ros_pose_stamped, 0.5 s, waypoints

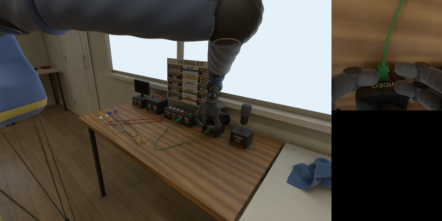R 676 -667 69, 24 12 -96, 30 93 19, 22, tips 0 -22 156, 15 21 159, -15 23 158. Base. Camera -228 -840 540, 84 39 -38, 42 -91 -1
pose: {position: {x: 0.6765, y: -0.6669, z: 0.0695}, orientation: {x: 0.162, y: 0.977, z: 0.081, w: 0.108}}
gripper: {position: 0.0219}
thumb: {thumb_x: 0.0000, thumb_y: -0.0224, thumb_z: 0.1564}
index: {index_x: 0.0152, index_y: 0.0212, index_z: 0.1585}
middle: {middle_x: -0.0152, middle_y: 0.0227, middle_z: 0.1585}
base: {forward: 0.0000, left: 0.0000, turn_left: 0.000}

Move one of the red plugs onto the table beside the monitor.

pose: {position: {x: 0.6813, y: -0.5770, z: 0.1152}, orientation: {x: 0.179, y: 0.939, z: 0.107, w: 0.272}}
gripper: {position: 0.0271}
thumb: {thumb_x: 0.0000, thumb_y: -0.0257, thumb_z: 0.1582}
index: {index_x: 0.0152, index_y: 0.0241, index_z: 0.1600}
middle: {middle_x: -0.0152, middle_y: 0.0238, middle_z: 0.1602}
base: {forward: 0.0001, left: 0.0001, turn_left: 0.001}
